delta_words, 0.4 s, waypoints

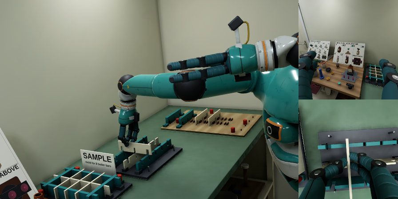R -139 498 1303, -14 98 15, 54 -5 84, 0, tips 0 -8 145, 12 8 146, -12 8 146. L 51 134 734, -98 7 21, 21 8 97, 126, tips 0 75 145, 12 -74 147, -12 -74 147. Base. Camera 1394, -3 25 97, 99 11 0

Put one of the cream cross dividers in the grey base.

R down 10 away 1 tipaway 0t500524486i500482490m500481490 L right 0
